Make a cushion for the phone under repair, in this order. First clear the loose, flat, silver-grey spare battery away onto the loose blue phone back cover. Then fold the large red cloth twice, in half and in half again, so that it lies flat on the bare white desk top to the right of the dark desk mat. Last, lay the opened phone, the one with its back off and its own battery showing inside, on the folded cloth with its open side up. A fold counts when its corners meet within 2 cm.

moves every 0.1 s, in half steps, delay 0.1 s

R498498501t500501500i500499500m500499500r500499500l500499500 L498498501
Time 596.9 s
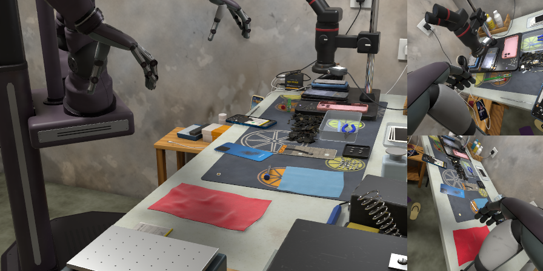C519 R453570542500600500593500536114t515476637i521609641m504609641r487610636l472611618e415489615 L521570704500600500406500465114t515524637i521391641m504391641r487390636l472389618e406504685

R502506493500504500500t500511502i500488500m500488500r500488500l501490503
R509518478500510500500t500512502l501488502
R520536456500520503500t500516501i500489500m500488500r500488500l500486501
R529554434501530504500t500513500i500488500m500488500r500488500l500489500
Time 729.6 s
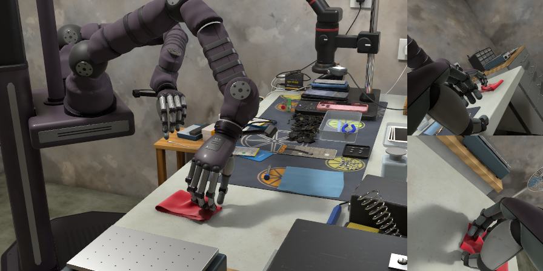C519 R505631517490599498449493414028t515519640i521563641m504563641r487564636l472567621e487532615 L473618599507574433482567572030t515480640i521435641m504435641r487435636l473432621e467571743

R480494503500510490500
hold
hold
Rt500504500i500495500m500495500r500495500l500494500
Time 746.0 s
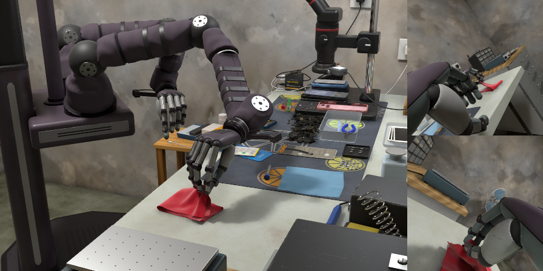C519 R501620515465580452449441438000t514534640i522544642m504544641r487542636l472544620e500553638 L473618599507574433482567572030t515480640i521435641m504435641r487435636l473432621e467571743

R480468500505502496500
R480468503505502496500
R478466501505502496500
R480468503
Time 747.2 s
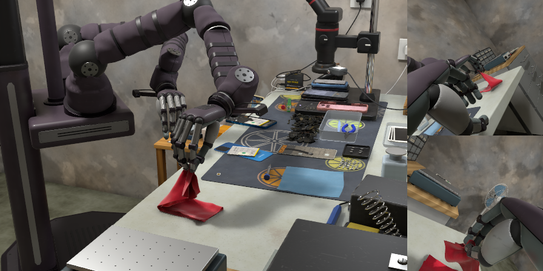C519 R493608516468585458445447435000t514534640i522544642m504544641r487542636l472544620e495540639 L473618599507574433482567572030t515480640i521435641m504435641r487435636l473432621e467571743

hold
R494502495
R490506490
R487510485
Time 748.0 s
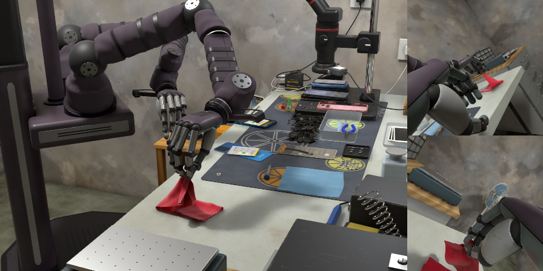C519 R491612512468585458445447435000t514534640i522544642m504544641r487542636l472544620e496543636 L473618599507574433482567572030t515480640i521435641m504435641r487435636l473432621e467571743

R490516490e502508486
R491518492
R492516493
R493510498
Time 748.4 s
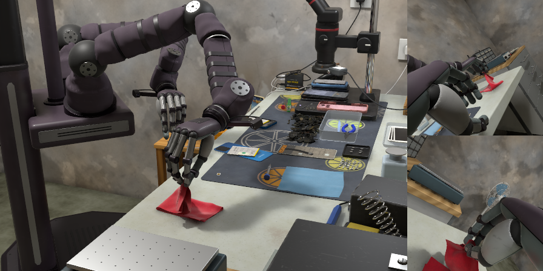C519 R490615510468585458445447435000t514534640i522544642m504544641r487542636l472544620e497545634 L473618599507574433482567572030t515480640i521435641m504435641r487435636l473432621e467571743

hold
hold
R498498501
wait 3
R503502500
R507508500
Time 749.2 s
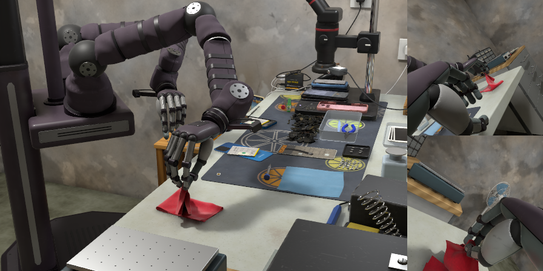C519 R490616510468585458445447435000t514534640i522544642m504544641r487542636l472544620e497546634 L473618599507574433482567572030t515480640i521435641m504435641r487435636l473432621e467571743

R510512500
R511512502
R510510503
R510510503499498498500
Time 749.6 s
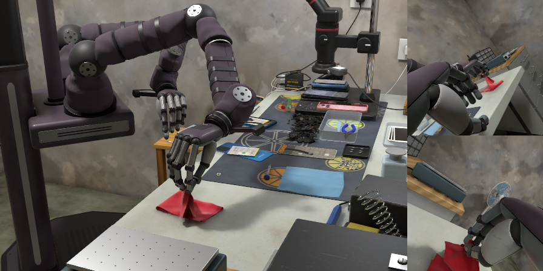C519 R492618510468585458445447435000t514534640i522544642m504544641r487542636l472544620e498547633 L473618599507574433482567572030t515480640i521435641m504435641r487435636l473432621e467571743

R511510505
R512510506497496500500
R512510506497496500500
R512510506496496498500
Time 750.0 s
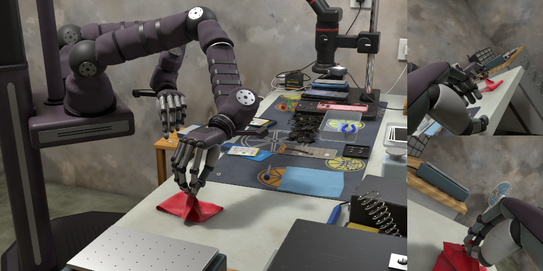C519 R494621511469584456446447435000t514534640i522544642m504544641r487542636l472544620e499550635 L473618599507574433482567572030t515480640i521435641m504435641r487435636l473432621e467571743

R510508507
R510508507496498498500
R506506505497498500500
hold
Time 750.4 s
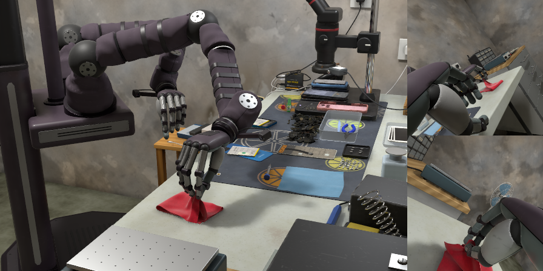C519 R497623512471584454447446435000t514534640i522544642m504544641r487542636l472544620e499552636 L473618599507574433482567572030t515480640i521435641m504435641r487435636l473432621e467571743

hold
hold
R504502505498500501500
R509506508496500505500
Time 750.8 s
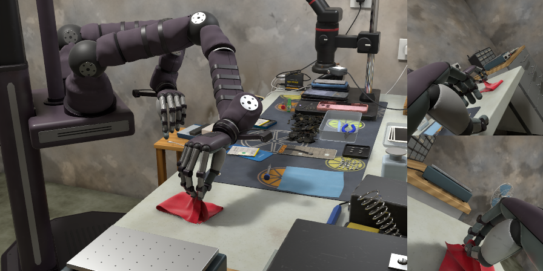C519 R497623512471583453447445435000t514534640i522544642m504544641r487542636l472544620e499553636 L473618599507574433482567572030t515480640i521435641m504435641r487435636l473432621e467571743

R513508511495500506500
R513508511495502506500
R512508509495502506500
R510510510495502506500
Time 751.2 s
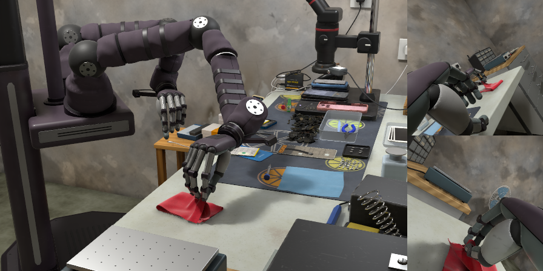C519 R500625513467581451449441437000t514534640i522544642m504544641r487542636l472544620e500557638 L473618599507574433482567572030t515480640i521435641m504435641r487435636l473432621e467571743

R512510509494500505500
R509510508494500505500
R509510508495500506500e503518500
R509510508495500506500e501508494
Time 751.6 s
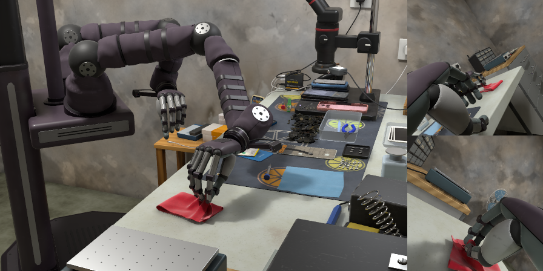C519 R502627515464578448451437440000t514534640i522544642m504544641r487542636l472544620e501560639 L473618599507574433482567572030t515480640i521435641m504435641r487435636l473432621e467571743

R509510508496500505500e501508494
R507510510495500504500e500506497
R507510510495498504500e502510499
R507508510494498505500e501506494
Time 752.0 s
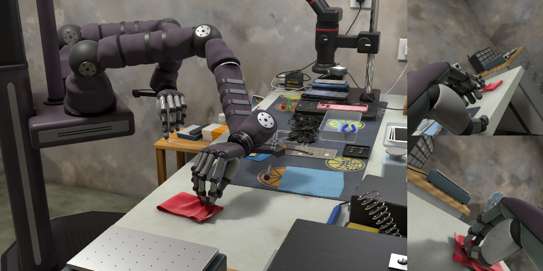C519 R504629516462575446453434442000t514534640i522544642m504544641r487542636l472544620e501562638 L473618599507574433482567572030t515480640i521435641m504435641r487435636l473432621e467571743

R505504506e501506494
Re501504494
hold
R498498501
hold
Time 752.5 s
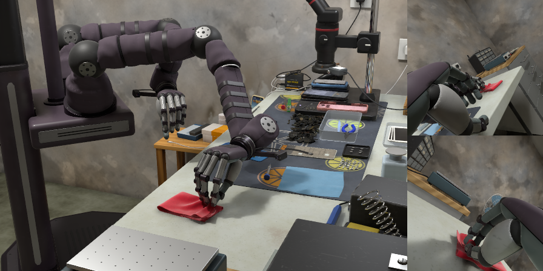C519 R504630517461573444455432443000t514534640i522544642m504544641r487542636l472544620e501563638 L473618599507574433482567572030t515480640i521435641m504435641r487435636l473432621e467571743

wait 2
R498496501t502515495i498491495m501496497r500501500l500501501
R500494503t501509497i498498496m501500498r500505500l500505501
R499492506t501498499i499510499m500508499r500508499l500512500
R500492507t501497500i499507499m500506500r500509500l500509500
R500494507t501490501i500511499m500511500r500509500l500510500
R502494509i500507500m500507500r500508500
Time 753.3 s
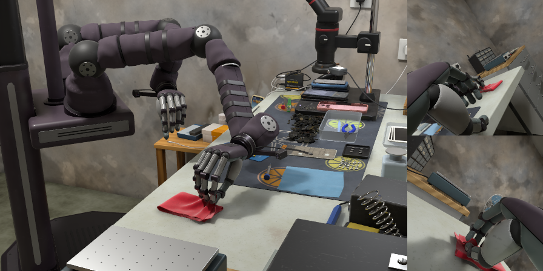C519 R505629517461573444455432443003t515534639i521552641m504551640r487550636l472555621e501562638 L473618599507574433482567572030t515480640i521435641m504435641r487435636l473432621e467571743

R506492515t500493500i500506500m500506500r500507500l500506500
R511490522t500495500i500504500m500505500r500507500l500506500
R511488525503500498500t500494500i500506500m500506500r500507500l500507500
R507486522508498497500m500505500
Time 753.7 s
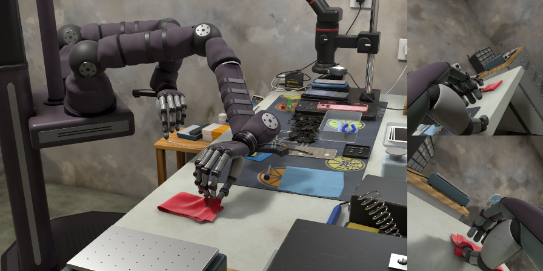C519 R507628520461573444455432443022t515523640i521561640m504561640r487561636l472564621e501560641 L473618599507574433482567572030t515480640i521435641m504435641r487435636l473432621e467571743

R499482516514496492500
R490478507521494487500
R484474502527492483500
R480472500531492482500
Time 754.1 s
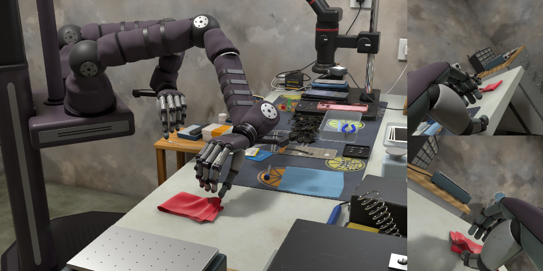C519 R507626523465579449453438437030t515520640i521565640m504565640r487565636l472568621e500554642 L473618599507574433482567572030t515480640i521435641m504435641r487435636l473432621e467571743

R479472498533492481500
R480474497533490481500
R479474495533490481500
R480474497530490480500
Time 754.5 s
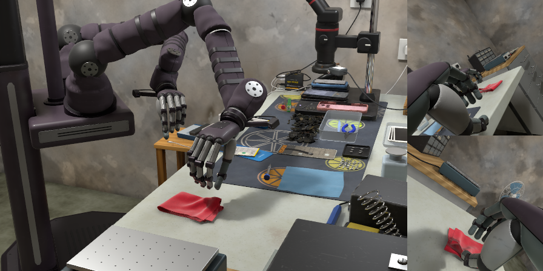C519 R504622523479592467451461422030t515520640i521565640m504565640r487565636l472568621e492533636 L473618599507574433482567572030t515480640i521435641m504435641r487435636l473432621e467571743

R483478497525492484500
R487482499519494489500
R493488500511496495500
R496492501
